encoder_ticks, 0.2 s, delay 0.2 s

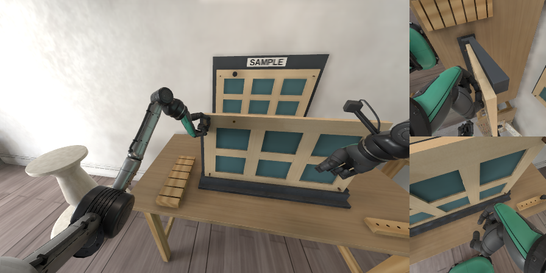R joints 45 60 -22 111 67 -90 85, 510 -266 1031, 2 60 -80, 71 -57 -41, 8, tips 18 30 106, 18 63 108, 7 43 74, -10 40 66, -21 39 60. L joints 59 13 -13 83 54 -97 144, 644 83 1103, 47 -87 -17, 3 -18 98, 0, tips 18 -36 106, 19 -54 108, 7 -44 68, -10 -41 60, -22 -40 55. Torso joints 264. Base. Head 10 24. Camera 138 16 1343, 85 16 -50, 17 -98 -2
2561,2733,1801,3314,2814,1018,3020,8,18,30,106,18,63,108,7,43,74,-10,40,66,-21,39,60,2724,2200,1897,2991,2660,946,3689,0,18,-36,106,19,-54,108,7,-44,68,-10,-41,60,-22,-40,55,264,0,0,2048,2161,2322

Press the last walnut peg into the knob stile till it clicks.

2562,2733,1801,3314,2814,1018,3020,9,18,30,106,18,63,108,7,43,74,-10,40,66,-21,39,60,2724,2200,1897,2991,2660,946,3689,9,18,-27,107,18,-65,108,7,-44,71,-10,-41,62,-22,-40,57,264,0,0,2048,2160,2322
